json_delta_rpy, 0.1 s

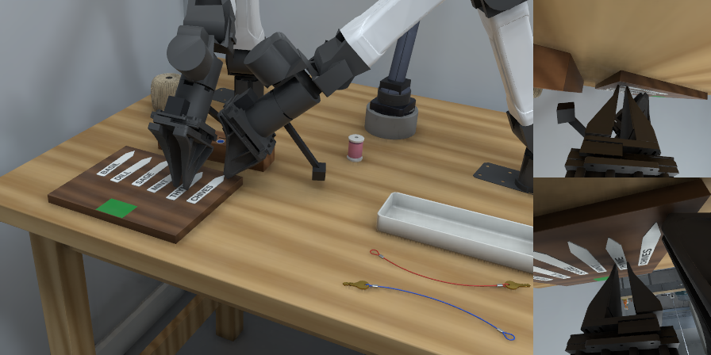R 442 -153 28, 61 10 -79, -16 99 1, 16. L 367 -112 28, 32 -70 -64, 91 40 2, 10. Camera 1145 485 556, -73 -49 -48, -57 82 2

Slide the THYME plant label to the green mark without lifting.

{"right": {"position": {"x": 5.9, "y": 1.0, "z": 0.0}, "rotation": {"roll": 0.1, "pitch": -0.4, "yaw": -0.1}, "grip": 0.07}, "left": {"position": {"x": 0.4, "y": -0.4, "z": 0.0}, "rotation": {"roll": -0.4, "pitch": -0.2, "yaw": -0.1}}}
